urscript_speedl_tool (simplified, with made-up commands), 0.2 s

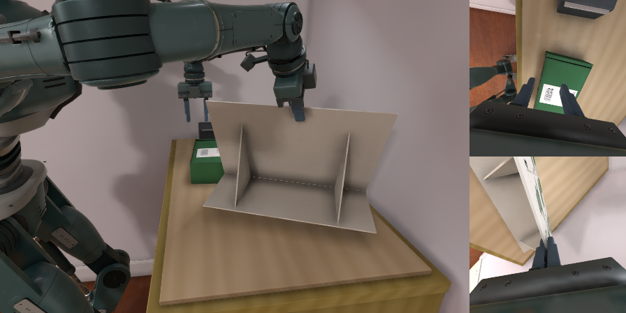R 140 166 631, 32 85 42, 23 -50 83, 2. L -129 277 1006, 2 100 0, 100 -2 5, 50. Base. Camera 1237, 0 39 92, 100 0 0

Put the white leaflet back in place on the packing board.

right: speedl(in_tool([0.050, 0.084, 0.037, -0.14, 0.33, -0.62]), a=5)
right: rq_move(255)
left: speedl(in_tool([0.000, 0.000, 0.000, 0.00, 0.00, 0.00]), a=5)
left: rq_move(139)
set_base([0.000, 0.000, 0.00])
